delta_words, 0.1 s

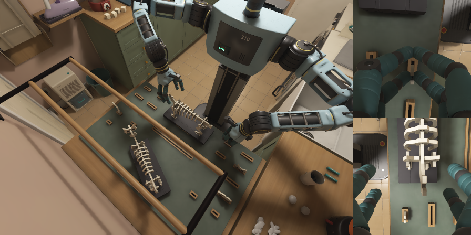R -11 617 481, 31 92 -26, -63 0 -78, 87, tips 19 -52 131, 19 51 131, -19 51 131, -19 -51 131. L 253 705 291, -21 97 15, 59 0 81, 0, tips 19 7 131, 19 -6 131, -19 -8 131, -19 9 131. Base. Camera 1661, 1 87 49, 100 -1 0

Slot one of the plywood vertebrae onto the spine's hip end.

R left 43 down 35 away 51 tipaway 4 tipleft 4 open 1t500500500i500500500m500500500r500500500 L left 15 up 29 away 3 ccw 11t500497499i500505498m500504498r500496498 B500500500
